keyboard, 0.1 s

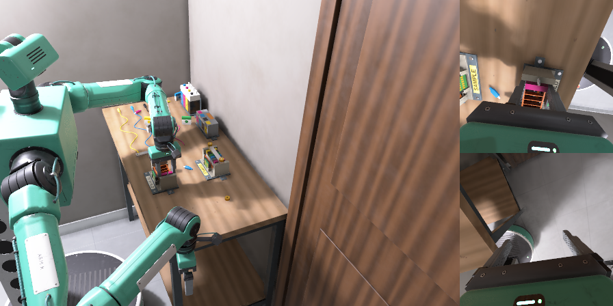R -102 930 715, 0 100 0, 26 0 -97, 110. L -214 898 1151, 0 100 1, -91 0 -42, 45. Base. Camera 961, 2 57 82, 100 -3 0

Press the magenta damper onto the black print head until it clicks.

L> x10
